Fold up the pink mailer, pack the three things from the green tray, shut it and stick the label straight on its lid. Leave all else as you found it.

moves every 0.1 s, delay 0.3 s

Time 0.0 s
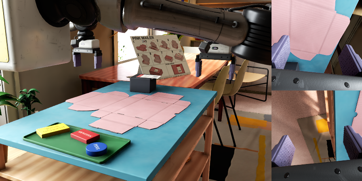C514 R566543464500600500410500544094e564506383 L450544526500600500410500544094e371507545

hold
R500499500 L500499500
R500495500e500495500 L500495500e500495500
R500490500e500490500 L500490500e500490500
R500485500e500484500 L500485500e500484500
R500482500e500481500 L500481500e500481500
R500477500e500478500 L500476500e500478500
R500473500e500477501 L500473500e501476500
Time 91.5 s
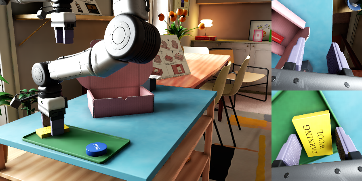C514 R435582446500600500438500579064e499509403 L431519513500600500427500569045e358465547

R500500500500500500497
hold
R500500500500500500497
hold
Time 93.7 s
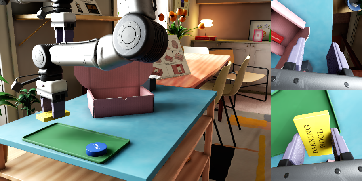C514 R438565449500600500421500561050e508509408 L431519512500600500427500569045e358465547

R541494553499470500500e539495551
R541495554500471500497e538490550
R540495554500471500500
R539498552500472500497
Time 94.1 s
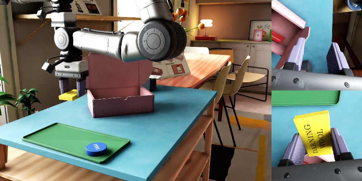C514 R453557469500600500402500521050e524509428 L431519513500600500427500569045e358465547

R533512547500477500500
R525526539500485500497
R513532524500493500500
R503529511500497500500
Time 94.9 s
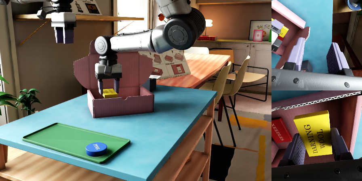C514 R474568500500600499404500471050e536504450 L431519513500600500427500569045e358465547

R500501500
R499509501500500500500
R498517501500500500497
R497522502
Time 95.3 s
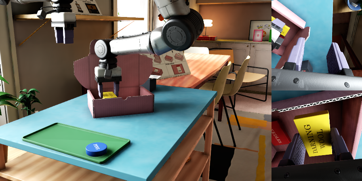C514 R474569500500600500404500471049e536504450 L431519513500600500427500569045e358465547

R497523502
R495521500
R491517499501500500497
R493510498
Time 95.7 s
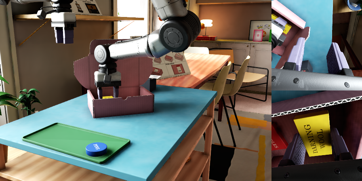C514 R474576501500600499404500472049e532506450 L431519513500600500427500569045e358465547

hold
R501500500
R501499501500499500497
hold
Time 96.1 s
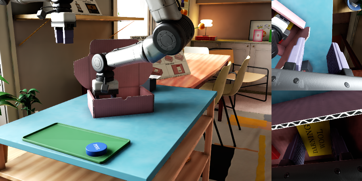C514 R471582501500600500404500472049e529508450 L431519513500600500427500569045e358465547

R500500500500500500500
R500500500500501500509
hold
hold
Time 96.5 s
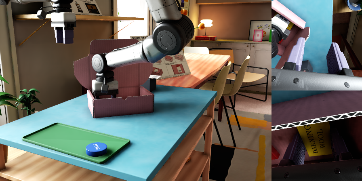C514 R471582501500600500404500471049e529507450 L431519513500600500427500569045e358465547

hold
hold
hold
R503489500
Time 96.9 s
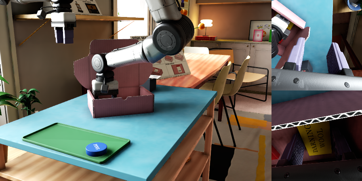C514 R471582501500600500404500472058e529508450 L431519513500600500427500569045e358465547

R506475500e514492502
R509459499
R510449496
R508448482499505500500
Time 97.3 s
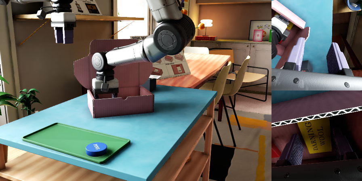C514 R472577501500600500404500472058e532506450 L431519512500600500427500569045e358465547

R507455467499512500500
R504474449500521500500
R501492439500527500500
R499503433499530500500e503493443
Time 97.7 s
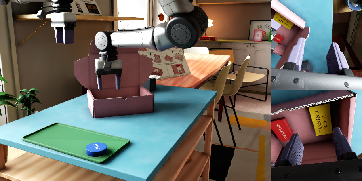C514 R476557494500600500402500479058e541501445 L431519513500600500427500569045e358465547

R499505434500530500500e502489443
R499505434500530500500e501485442
R499505434500530500500e499481443
R499505434500530500500e498477445
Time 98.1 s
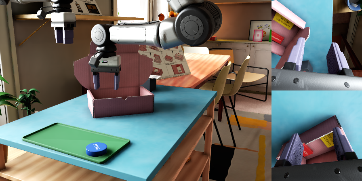C514 R476556468500600500402500519058e543498422 L431519513500600500427500569045e358465547

R499505435500529500500e498474448
R500505435500529500500e497471451
R500507436500530500500e495470455
R500514441500530500500e490474461
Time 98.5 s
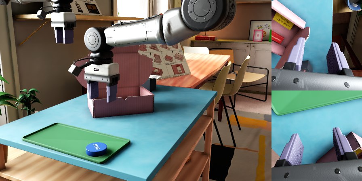C514 R475558441500600500419500558058e542489399 L431519513500600500427500569045e358465547

R499523450499527500500e486482469
R499528469500518500500e486495483
R499527486
R500517497500501500500
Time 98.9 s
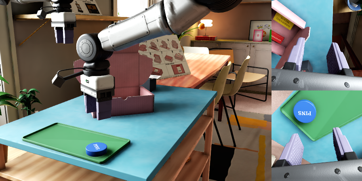C514 R475564416500600500450500586058e538478383 L431519512500600500427500569045e358465547

R500506500
hold
R501500500
R500502500500501500511
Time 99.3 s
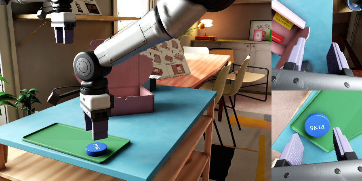C514 R475571413500600500455500589058e535480382 L431519513500600500427500569045e358465547

R500511501500506500500
R499521503500510500500
R499527503500510500500
R500526502500507500500
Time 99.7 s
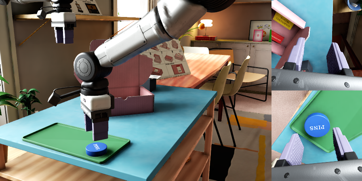C514 R475573413500600500458500591058e534480381 L431519513500600500427500569045e358465547

R500516500
hold
R500500499
hold
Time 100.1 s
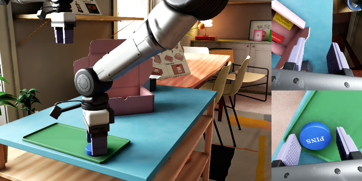C514 R475583414500600500468500595069e529484381 L431519513500600500427500569045e358465547

hold
R500500500
hold
hold
R500500500500500500496
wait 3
R500500500500500500496
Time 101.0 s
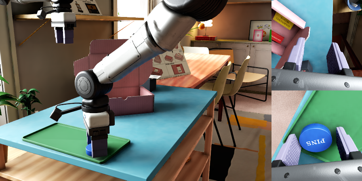C514 R475583413500600500468500595069e529484381 L431519513500600500427500569045e358465547

hold
R500500500500500500496
hold
R500500500500500500496
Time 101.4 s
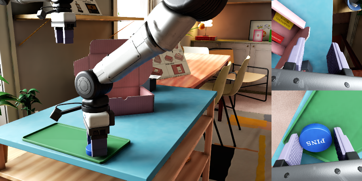C514 R475583413500600500468500595061e529484381 L431519513500600500427500569045e358465547

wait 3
R500500500500500500496
hold
hold
R500488500
R500475501e511489497
R501460505500501500500e516484497
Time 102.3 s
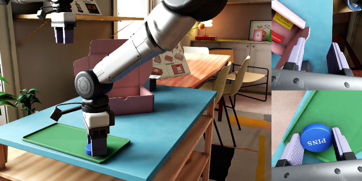C514 R475583413500600500468500595055e529484381 L431519513500600500427500569045e358465547

R502452513e517484498
R504456530e514494505
R506468547e510508515
R507481560500501500500e505520525
